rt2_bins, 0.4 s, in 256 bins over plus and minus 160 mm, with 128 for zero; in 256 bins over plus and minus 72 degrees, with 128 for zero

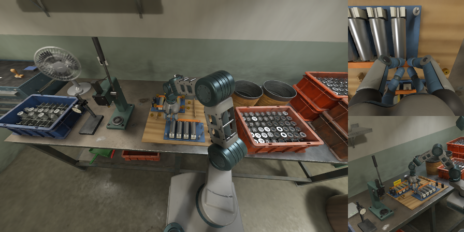R 528 229 903, 0 2 -100, 72 70 2, 16, tips 0 -17 157, 18 0 158, 0 17 158, -18 0 158. Base. Head 4 50. Camera 16 169 1544, 64 5 -77, 8 -100 0

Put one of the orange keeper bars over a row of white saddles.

0 128 128 128 128 128 128 206 128 99 143 168 128 154 128 168 154 89 128 154 128 128 128 128 128
